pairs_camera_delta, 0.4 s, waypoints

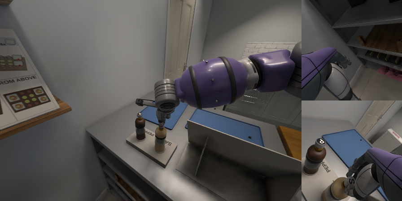R 48 105 497, -1 88 47, 20 -46 86, 18, tips 15 31 123, 24 63 125, 6 64 125, -10 42 56. L -225 609 505, 1 88 48, 39 44 -81, 96, tips 15 12 123, 21 -106 124, 4 -106 125, -13 -107 122. Base. Head -6 29. Camera 1430, 0 -88 -48

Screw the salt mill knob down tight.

R: position x=+0 y=+0 z=+1 rotation rx=-0.2 ry=+48.4 rz=+25.5 grip=-15 thumb thumb_x=+2 thumb_y=+13 thumb_z=-4 index index_x=-1 index_y=-7 index_z=-2 middle middle_x=+0 middle_y=-6 middle_z=-2 ring ring_x=+0 ring_y=-1 ring_z=+0 | L: position x=+0 y=+0 z=+1 rotation rx=+0.0 ry=-0.1 rz=+0.1 thumb thumb_x=+0 thumb_y=+0 thumb_z=+0 index index_x=+0 index_y=+0 index_z=+0 middle middle_x=+0 middle_y=+0 middle_z=+0 | base forward=-1 left=+0 turn_left=+0.0 | head pan=+0.1 tilt=-0.1
